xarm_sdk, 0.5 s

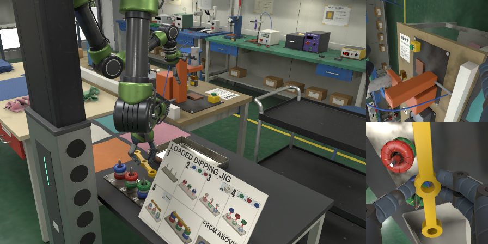R 173 -74 129, 0 -1 -100, 97 -26 1, 24, tips 0 -22 144, 12 19 146, -12 20 146. L 656 201 358, 74 0 -67, -67 -1 -74, 126, tips 0 75 145, 12 -74 147, -12 -74 147. Base. Camera -507 -1023 814, 63 67 -41, 73 -68 2
right.set_servo_cartesian([173.3, -74.2, 128.9, 179.5, 0.7, 75.2])
right.set_gripper_position(161)
right.move_thumb(0.0, -21.6, 144.2)
right.move_index(11.5, 18.9, 145.8)
right.move_middle(-11.5, 19.9, 146.4)
left.set_servo_cartesian([656.0, 200.7, 358.4, -131.9, -0.2, -89.8])
left.set_gripper_position(850)
left.move_thumb(0.0, 75.2, 145.4)
left.move_index(11.5, -74.1, 146.5)
left.move_middle(-11.5, -74.1, 146.5)
base.move(0.0, 0.0, 0.0)

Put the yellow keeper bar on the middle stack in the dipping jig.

right.set_servo_cartesian([134.5, -41.1, 129.5, 179.8, -0.1, 89.9])
right.set_gripper_position(60)
right.move_thumb(0.0, -8.0, 139.5)
right.move_index(11.5, 8.1, 142.0)
right.move_middle(-11.5, 8.2, 142.4)
left.set_servo_cartesian([655.9, 200.8, 358.5, -131.8, -0.2, -89.8])
base.move(0.1, 0.0, 0.0)
